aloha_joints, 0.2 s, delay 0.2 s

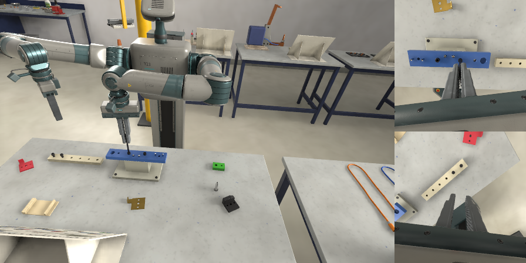R joints 120 71 -104 126 -74 96 102, 443 -380 208, 0 0 -100, -74 -68 0, 24. L joints 99 9 -87 100 99 -93 -78, 525 -63 174, 1 0 -100, 18 -98 0, 5. Torso joints 681. Base. Camera 1182 224 724, -81 0 -59, -5 100 6
[1.725, 0.159, -1.518, 1.742, 1.722, -1.623, -1.366, 0.04, 2.094, 1.238, -1.813, 2.202, -1.286, 1.673, 1.785, 0.19, 0.681, 0.000, 0.000, 0.000]

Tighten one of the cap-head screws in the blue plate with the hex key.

[1.684, 0.157, -1.471, 1.742, 1.694, -1.669, -2.325, 0.00, 2.094, 1.238, -1.814, 2.202, -1.286, 1.673, 1.786, 0.19, 0.681, 0.000, 0.000, 0.000]
